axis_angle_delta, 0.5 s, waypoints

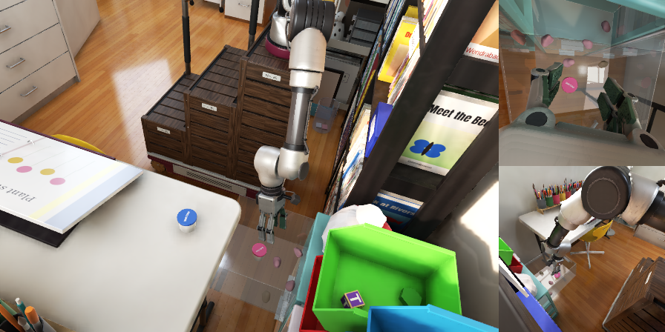R 438 -752 592, 24 -28 -93, -25 -94 22, 72. Camera 473 -1341 1492, -16 67 -73, 94 33 9

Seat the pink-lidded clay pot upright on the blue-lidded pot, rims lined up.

position: -2.9 -0.2 -11.3; rotation: 0.40 -0.55 -0.73 16.2
